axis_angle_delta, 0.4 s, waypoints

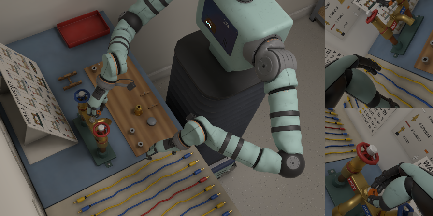R 538 8 183, -1 -1 -100, 94 33 -1, 12, tips 13 26 104, 20 50 105, 5 51 105. L 412 240 153, 0 0 -100, -94 33 0, 71, tips 13 2 105, 20 -81 105, 5 -81 105. Base. Camera 813 695 1458, -32 -40 -86, -86 50 9

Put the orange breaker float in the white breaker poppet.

right position: 2.6 0.2 -0.2; rotation: 0.30 -0.39 0.87 1.5; gripper: 0.0; thumb: 0.1 1.0 -0.3; index: -0.1 -0.4 -0.1; middle: 0.0 -0.5 -0.2
left position: 0.0 -0.1 0.0; gripper: 7.1; index: 0.0 0.0 0.0; middle: 0.0 0.1 0.0
base: 0.0 0.0 0.0
